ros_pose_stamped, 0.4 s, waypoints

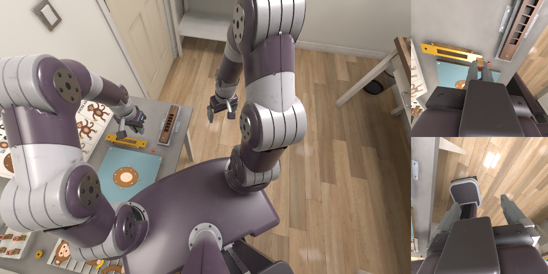R 332 -247 125, 0 0 -100, 0 -100 0, 94. L 411 98 114, 0 2 -100, -56 -83 -1, 13. Base. Camera -3 -25 760, 38 -17 -91, -40 -92 0
right_pose: {position: {x: 0.3320, y: -0.2471, z: 0.1245}, orientation: {x: 1.000, y: 0.000, z: -0.001, w: 0.001}}
right_gripper: {position: 0.0940}
left_pose: {position: {x: 0.4110, y: 0.0980, z: 0.1137}, orientation: {x: -0.956, y: 0.293, z: 0.005, w: 0.009}}
left_gripper: {position: 0.0128}
base: {forward: 0.0000, left: 0.0000, turn_left: 0.000}

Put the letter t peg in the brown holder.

right_pose: {position: {x: 0.3322, y: -0.2475, z: 0.1243}, orientation: {x: 1.000, y: 0.000, z: -0.001, w: 0.000}}
left_pose: {position: {x: 0.4663, y: -0.0420, z: 0.1022}, orientation: {x: -0.952, y: 0.305, z: 0.002, w: 0.003}}
left_gripper: {position: 0.0001}
base: {forward: 0.0000, left: -0.0001, turn_left: 0.000}
